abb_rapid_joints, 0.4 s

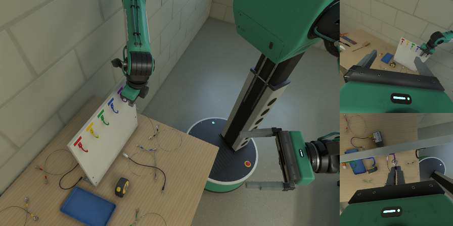R joints 89 18 -105 85 79 -81 -54, 641 -65 1115, 13 -17 -98, -82 -57 -1, 5. L joints -7 49 23 127 -97 49 -14, 536 366 1314, 80 -55 -24, -55 -83 10, 110. Torso joints 873. Base. Camera 827 451 1778, -35 -49 -80, -86 51 6
T_ROB_R: MoveAbsJ [88.8,17.8,-105.2,85.4,79.4,-80.7,-54.4], vmax, fine, tool0;
T_ROB_R: g_MoveTo 5.2;
T_ROB_L: MoveAbsJ [-6.9,49.1,22.9,127.1,-96.5,49.4,-13.8], vmax, fine, tool0;
T_ROB_L: g_MoveTo 110.0;
Set_torso [873.4];
Set_base [0.0,0.0,0.0];

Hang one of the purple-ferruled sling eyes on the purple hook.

T_ROB_R: MoveAbsJ [87.3,17.6,-105.7,84.6,78.2,-79.6,-54.3], vmax, fine, tool0;
T_ROB_R: g_MoveTo 0.0;
T_ROB_L: MoveAbsJ [-6.9,49.1,22.9,127.1,-96.6,49.4,-13.7], vmax, fine, tool0;
Set_base [0.0,0.1,0.0];
